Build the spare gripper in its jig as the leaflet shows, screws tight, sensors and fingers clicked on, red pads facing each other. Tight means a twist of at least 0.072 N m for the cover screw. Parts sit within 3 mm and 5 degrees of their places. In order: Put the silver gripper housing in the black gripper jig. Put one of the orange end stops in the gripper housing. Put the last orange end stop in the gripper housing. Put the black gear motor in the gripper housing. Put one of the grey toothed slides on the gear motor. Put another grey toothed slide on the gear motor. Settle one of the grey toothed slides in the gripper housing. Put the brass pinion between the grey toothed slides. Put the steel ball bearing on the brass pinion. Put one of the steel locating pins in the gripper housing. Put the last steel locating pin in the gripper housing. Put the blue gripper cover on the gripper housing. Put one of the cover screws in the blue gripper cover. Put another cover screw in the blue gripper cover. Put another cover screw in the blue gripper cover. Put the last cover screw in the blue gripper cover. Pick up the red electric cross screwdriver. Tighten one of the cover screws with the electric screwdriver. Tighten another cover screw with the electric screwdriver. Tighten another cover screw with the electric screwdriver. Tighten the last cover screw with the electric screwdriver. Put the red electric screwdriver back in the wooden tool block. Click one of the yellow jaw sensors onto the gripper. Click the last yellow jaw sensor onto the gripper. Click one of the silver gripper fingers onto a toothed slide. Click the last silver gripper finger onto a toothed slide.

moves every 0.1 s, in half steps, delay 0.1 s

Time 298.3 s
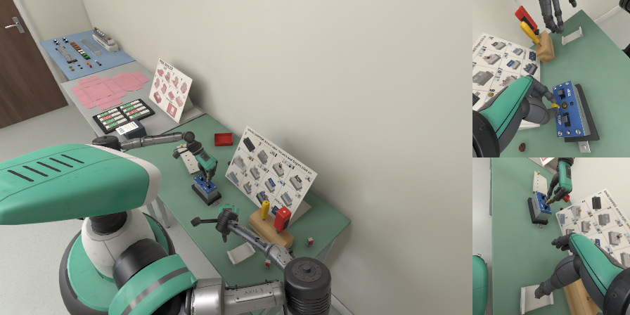C544 R482725391500600500498500600096t515488623i521606624m504606625r487607622l472604602e531643305 L461732460501600498419502559002t515465625i518442626m507455563r490458556l478458551e367673447

L500500500t500502499i499498499
Lt500506500i498493499m500501503r500501502l500501502
Lt500505500i498495499m500500504r500501504l500501503
Lt500503500m500501508r500503505l501503504
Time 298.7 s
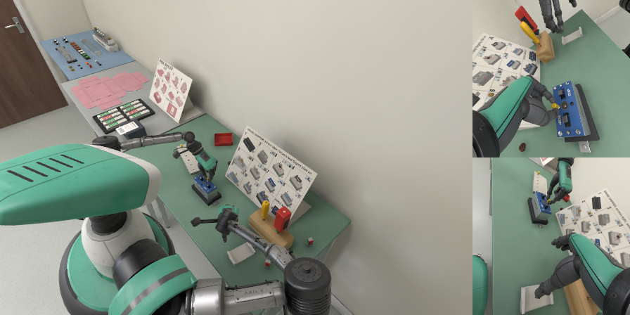C544 R482725391500600500498500600096t515488623i521606624m504606625r487607622l472604602e531643305 L461732460501600498419502559008t515470624i516437625m507455564r490458557l478459552e367673447

Lm499500505r500501506l501501505
L500492500m499499504r500500504
L498470500m500500502r500499503l500500503
L492458512500494500500i500501500m500500502r500500502
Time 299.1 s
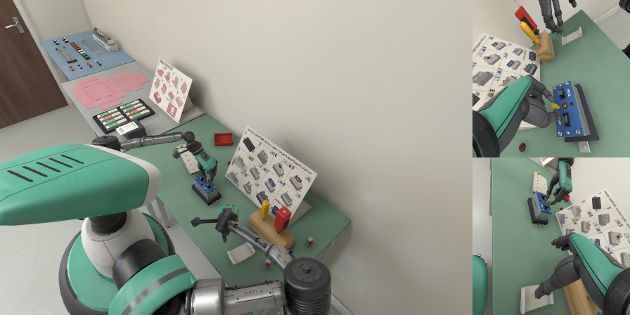C544 R482725391500600500498500600096t515488623i521606624m504606625r487607622l472604602e531643305 L461731460501600498419502559011t515471624i515435625m506455570r490459563l479461557e366672447

L476464540500476500500m500500502r500500502l500500502
L461480568500460500500m500500502
L447500591500448500500r500500501
L441514601500442500500
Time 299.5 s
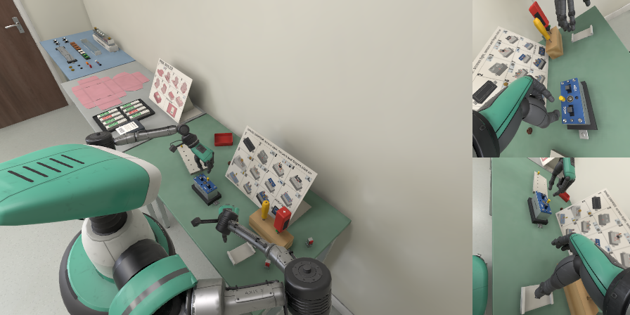C544 R482725391500600500498500600096t515488623i521606624m504606625r487607622l472604602e531643305 L455725471501600498409502541010t515471624i515436625m506456573r490459565l478461559e359666446

L439518605500440500500m500501501
L439518605502440502500
L439516605502440502500
L439516605502440500500
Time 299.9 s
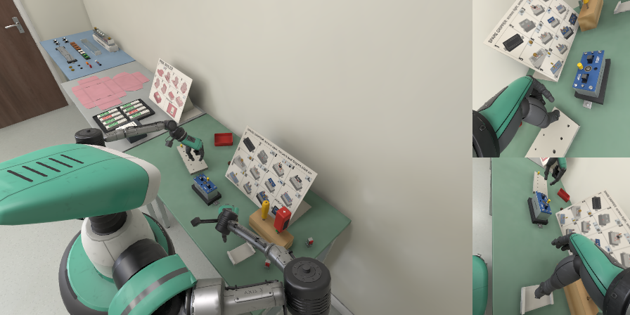C544 R482725391500600500498500600096t515488623i521606624m504606625r487607622l472604602e531643305 L444728490501600498400501502010t515471624i515436625m507457574r490460566l478461559e355662445

L439518605502440500500
L439518605502440502500
L441518603502440502500
L443516599502442500500e520514506
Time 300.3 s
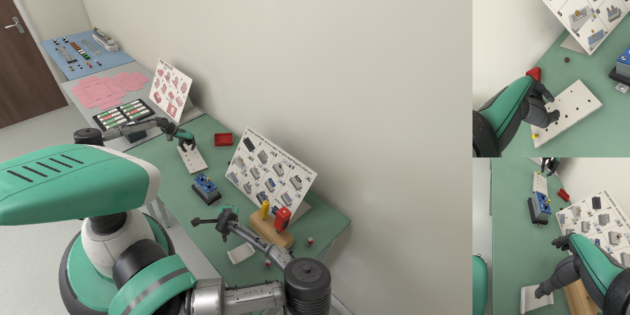C544 R482725391500600500498500600096t515488623i521606624m504606625r487607622l472604602e531643305 L431732513501600498409500459010t515471624i515436625m507457574r490460566l478461559e354662445

L449516589502446500500e528514512
L457516576502454502500
L465520562502464502500
L476524544502474502500
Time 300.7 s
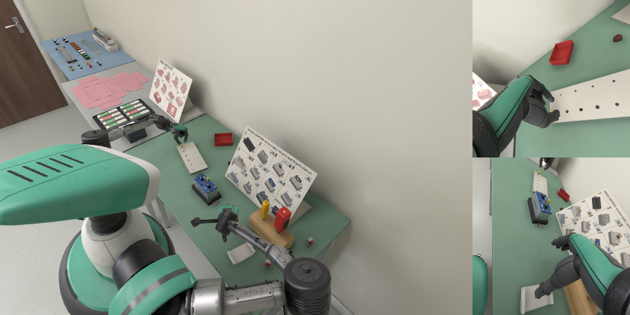C544 R482725391500600500498500600096t515488623i521606624m504606625r487607622l472604602e531643305 L420736533502600499432500427010t515471624i515436625m507457574r490460566l478461559e360666447

L488528522502486502500
L498526508
hold
L502502500
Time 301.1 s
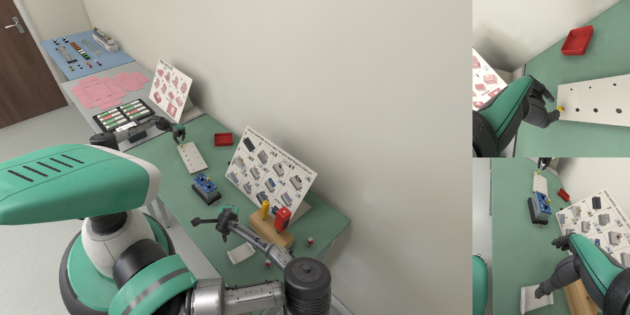C544 R482725391500600500498500600096t515488623i521606624m504606625r487607622l472604602e531643305 L416742539501600499442500419010t515471624i515436625m507457574r490460566l478461559e366670448

hold
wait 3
L502500500
hold
hold
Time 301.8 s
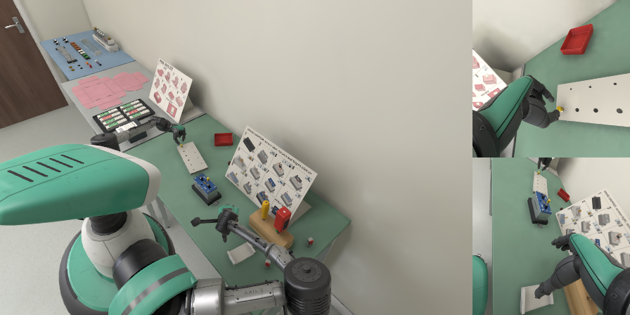C544 R482725391500600500498500600096t515488623i521606624m504606625r487607622l472604602e531643305 L416742539501600500441500419010t515471624i515436625m507457574r490460566l478461559e366670448

hold
L498504498
L496512498502498502500
L496518498
L498524498
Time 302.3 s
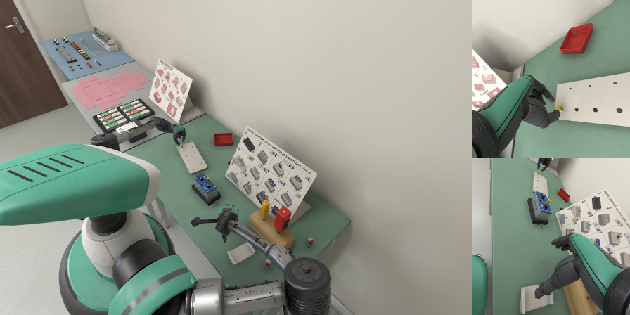C544 R482725391500600500498500600096t515488623i521606624m504606625r487607622l472604602e531643305 L416743539500600500442500419010t515471624i515436625m507457574r490460566l478461559e366670447

L500524500
L500518500t500498500i500502500
L500510500t500496500i501504500
hold
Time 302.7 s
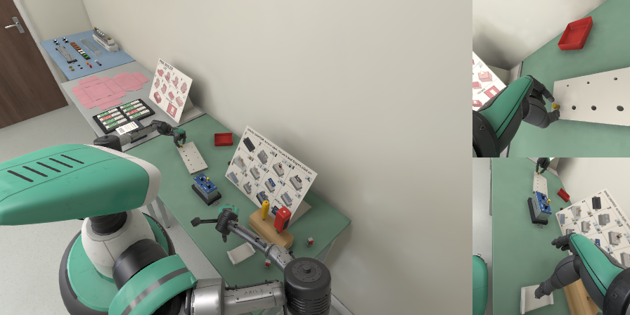C544 R482725391500600500498500600096t515488623i521606624m504606625r487607622l472604602e531643305 L416748539500600500442500418009t515471624i515436625m507457574r490460566l478461559e368673447

Lt499496500i500505500
Lt500497500i500504500
Lt500497500i500504500
Lt501500500i500501500
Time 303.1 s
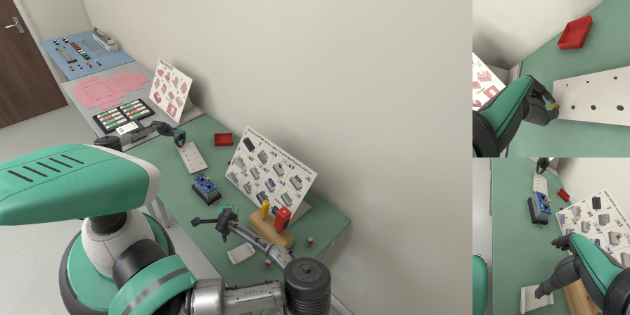C544 R482725391500600500498500600096t515488623i521606624m504606625r487607622l472604602e531643305 L416748539500600500442500418002t515466624i516441626m507457574r490460566l478461559e368673447

Lt500496499i501505498m500500499r500500499l501500499
Lt501491497i502509496m500500497r500500497l501500497
hold
L500496500t501490497i501508497m500500497r500500497
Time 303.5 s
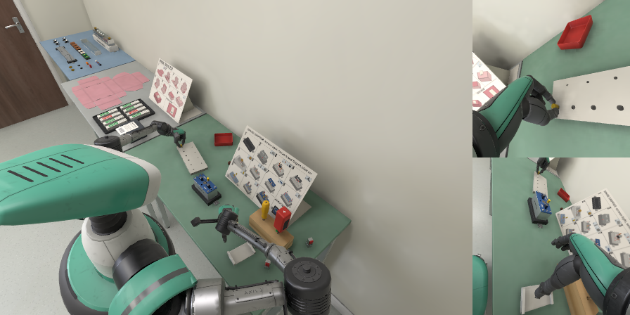C544 R482725391500600500498500600096t515488623i521606624m504606625r487607622l472604602e531643305 L416748539500600500442500418001t515466624i516443625m507457572r490460564l479461557e368673447

L502478498500502500500m500500497r500500497l501500498
L504456494500506500500m500500497l501499498
L512440474500518500500m500500497r500500497l500500498
L522430450500534500500m500500497l500500498
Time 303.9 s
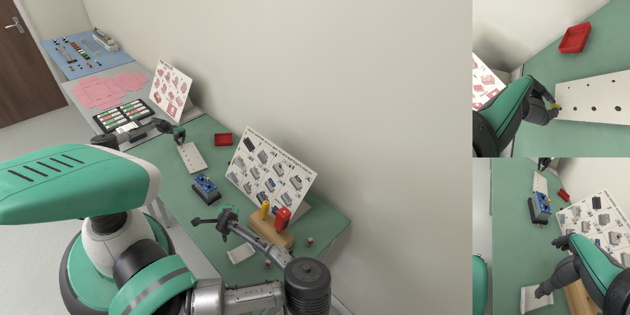C544 R482725391500600500498500600096t515488623i521606624m504606625r487607622l472604602e531643305 L416742538500600501439500421000t515465624i516443625m507457569r490460561l479460555e366671447

L533424428498550500500m500500497r500499497l500500498
L539424416498558500500
L543432410498562498500m500500497r500499498l500499498
L545444406498562498500
